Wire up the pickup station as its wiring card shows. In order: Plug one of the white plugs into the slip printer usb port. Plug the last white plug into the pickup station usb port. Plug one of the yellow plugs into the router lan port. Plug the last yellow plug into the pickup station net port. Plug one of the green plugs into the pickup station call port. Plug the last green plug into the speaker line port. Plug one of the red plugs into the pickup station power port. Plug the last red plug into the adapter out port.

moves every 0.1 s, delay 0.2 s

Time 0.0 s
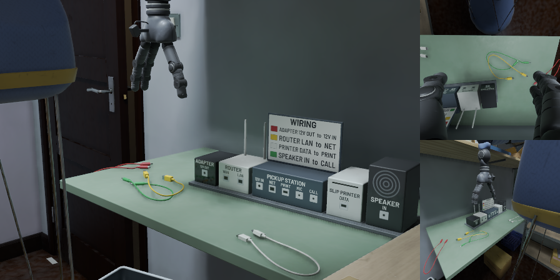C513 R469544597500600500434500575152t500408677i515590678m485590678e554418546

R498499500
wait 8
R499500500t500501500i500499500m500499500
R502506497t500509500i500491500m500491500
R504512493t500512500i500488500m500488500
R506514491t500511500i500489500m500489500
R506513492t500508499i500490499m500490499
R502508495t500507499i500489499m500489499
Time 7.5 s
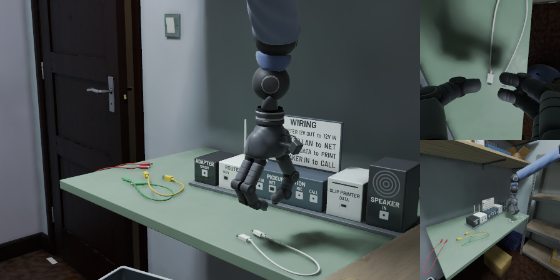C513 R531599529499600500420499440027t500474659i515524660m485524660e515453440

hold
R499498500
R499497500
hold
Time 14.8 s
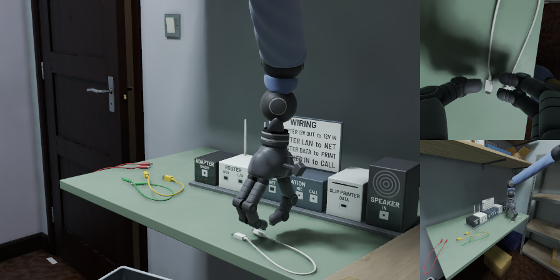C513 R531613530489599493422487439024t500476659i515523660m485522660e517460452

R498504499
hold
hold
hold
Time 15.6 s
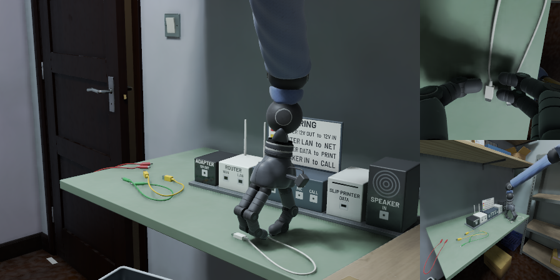C513 R531617530485598491423483439023t500476659i515522660m485522660e518463457

Rt500504500i500495500
Rt500500499i500499500m500499500
Rt500502498i500498499m500498499
Rt500500499i500499500m500499500
Rt500503499i500497499m500497499
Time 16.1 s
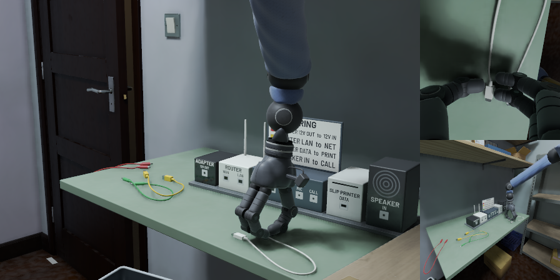C513 R531617530485599491423483439014t500480658i515517660m485517660e518463457

Rt500501501i500500501m500500501
Rt500502500i500499500m500499500
Rt500500501i500501501m500501501
R498499500502500498500
R497501499504501494500
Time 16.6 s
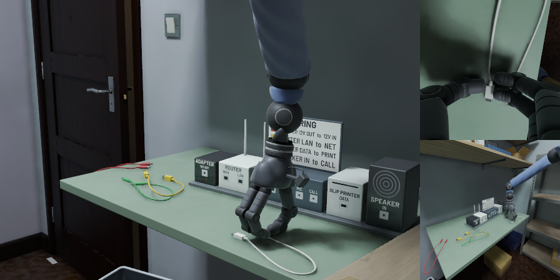C513 R531617530485599491423483439011t500482658i515516660m485516660e518463457

R497502498506501492500
R497502498507500491500e496500478
R497501499506500493500
hold
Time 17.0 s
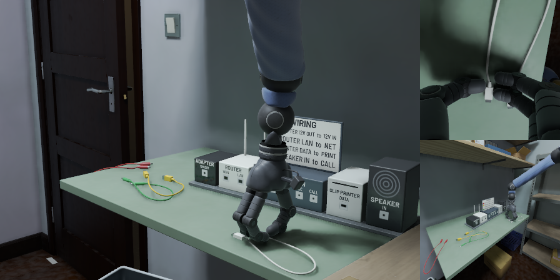C513 R530618530494600497421494439012t500482658i515516660m485516660e517464451

hold
hold
hold
R498499500500500499500t500505500i500495500m500495500
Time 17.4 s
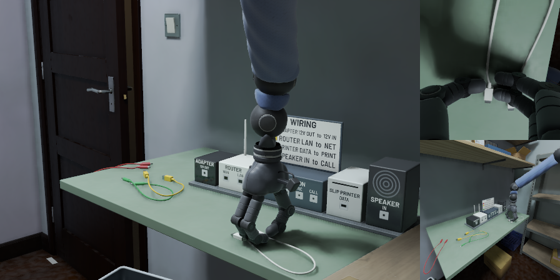C513 R530619530498600501421500439012t500482658i515516660m485516660e516463446

hold
R498500501t500502500i500494500m500498500
Rt500499499i500494499m500500499
Rt500500499i500498499m500499499
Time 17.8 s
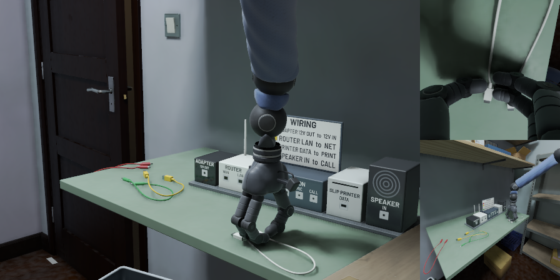C513 R530619530499600501421500438006t500484659i515512660m485515661e516463446

Rt500503498m500496498
Rt500506497i500498498m500494498
Rt500508496i500496497m500493497
hold
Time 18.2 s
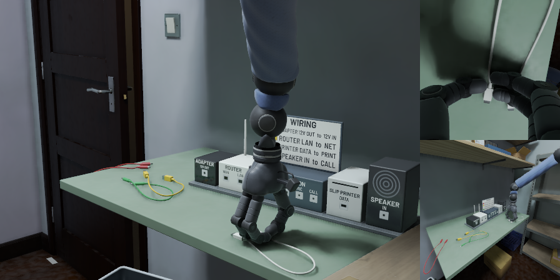C513 R530619530499600501421500438005t500485658i515509659m485515660e516463446

Rm500492497
Ri500498499
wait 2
R498494500
R499486500500502500500
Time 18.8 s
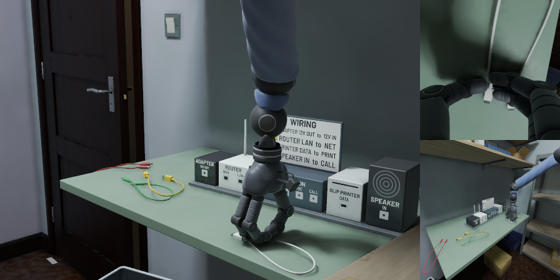C513 R530619530499600501421500438003t500485658i515507658m485515660e516463446

R504475501500508500500t500506497i500499500
R510468501500515500500t500504498i500500501m500494498
R523472503501526500500i500501501m500495498
R534482505501535500500m500494498
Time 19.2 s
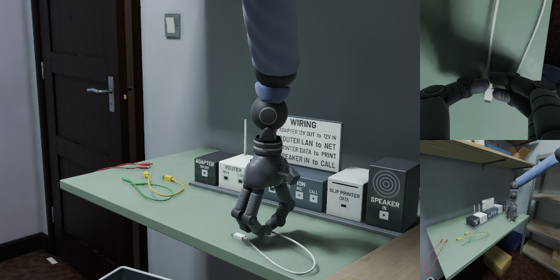C513 R532611530499600502416500445003t500485659i515507658m485515660e515459442

R540488506500538500500t500505497i500499499m500493497e502504509
R541491507500539500500t500506497i500498499e503504514
R543493508501540500500m500492497e503507515
R541496508501539499500t500508496i500497499
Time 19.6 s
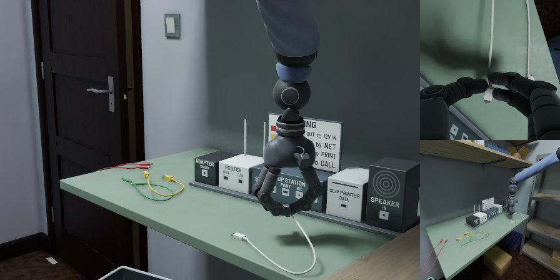C513 R547604532500600503400500495003t500485659i515507659m485515661e516460444

R534503513501532499500m500491496
R527510518501524499500
R518512516500515499500t500508495
R509509511500507499500
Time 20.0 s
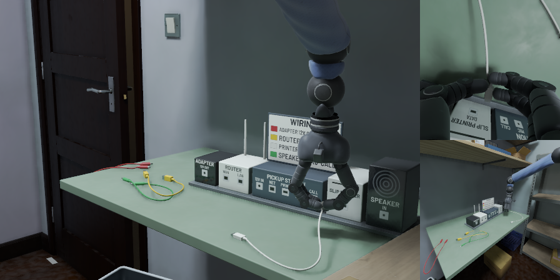C513 R563604536501600504410499543003t500485659i515506658m485515661e517464450

R502504505
Rt500506497i500499500m500492497
R498497500500500499500t500504497i500501500m500494497
hold
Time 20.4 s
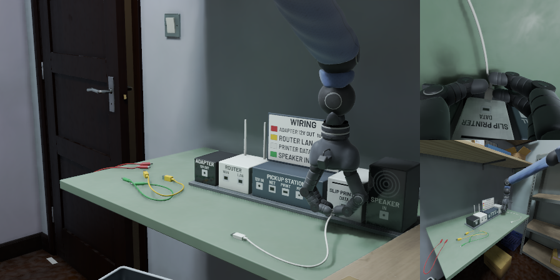C513 R569609541502600503417500556002t500486659i515506658m485515661e517468457

R499498501500500499500
Rm500494498
hold
hold
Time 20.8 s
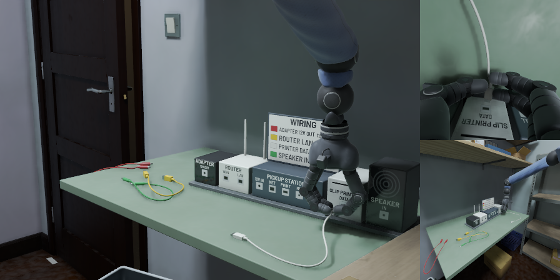C513 R569609541503600503417501556003t500485659i515507659m485515661e517468457

R500498502500500498500
R502497504499499496500
R503497505498498495500
R503497505498498495500
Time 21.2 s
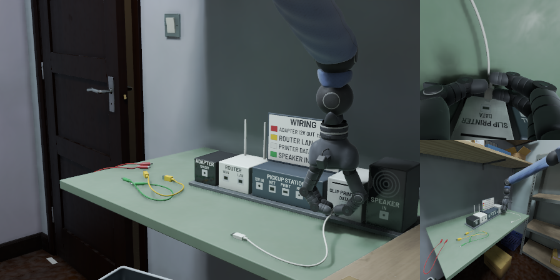C513 R570609542505600503417502556003t500485659i515507659m485515661e517468458

R501497503499499496500
R499498501
hold
hold
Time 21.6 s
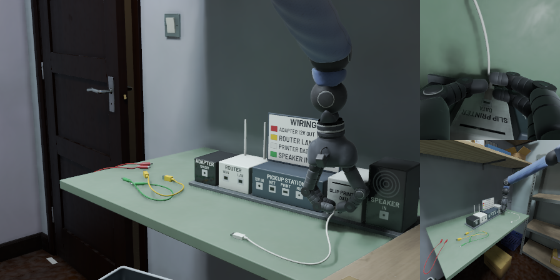C513 R571608543511599501416508554003t500485659i515507659m485515661e518467459

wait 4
R498498500
hold
hold
R499499501500500498500
R500499502500501497500
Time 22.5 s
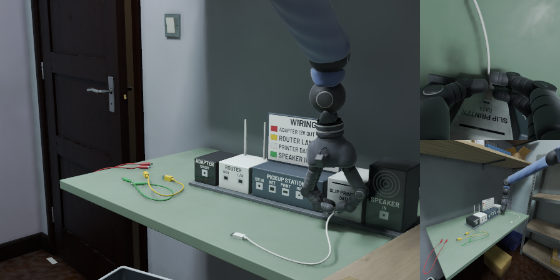C513 R571608543511599501416508554003t500485659i515507659m485515661e518467459

R500498503499501497500
R501497503
R501498504500500500500
R502498505
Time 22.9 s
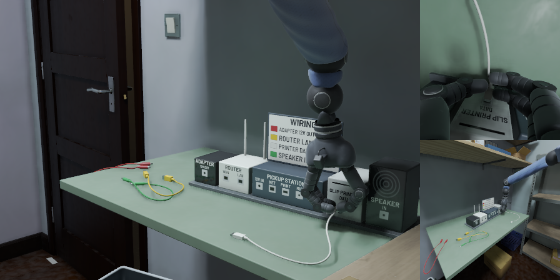C513 R572608544515599501417512555003t500485659i515507659m485515662e518468459

R502498505t500505498i500499500m500493497
R502498506t500506497i500498499m500492496e501500510
R501498504t500505498i500499500m500493497
hold
